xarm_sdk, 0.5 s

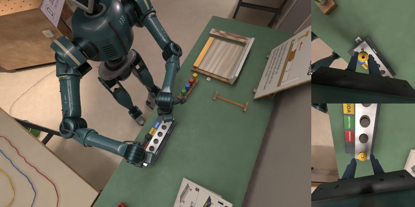R 552 -314 922, -1 0 -100, 87 49 -1, 42. L 500 -81 929, 0 0 -100, 77 -63 0, 29. Base. Camera 695 -250 1663, -37 23 -90, 73 68 -13
right.set_servo_cartesian([552.0, -314.2, 921.6, -179.5, 0.0, 119.2])
right.set_gripper_position(322)
left.set_servo_cartesian([500.1, -81.2, 929.3, 180.0, -0.1, 50.6])
left.set_gripper_position(220)
base.move(0.0, 0.0, 0.0)

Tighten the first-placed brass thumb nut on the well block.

right.set_servo_cartesian([550.7, -313.7, 908.3, -179.6, 0.0, 119.2])
left.set_servo_cartesian([500.0, -79.9, 922.4, 180.0, -0.1, 50.6])
left.set_gripper_position(123)
base.move(0.2, 0.1, 0.0)
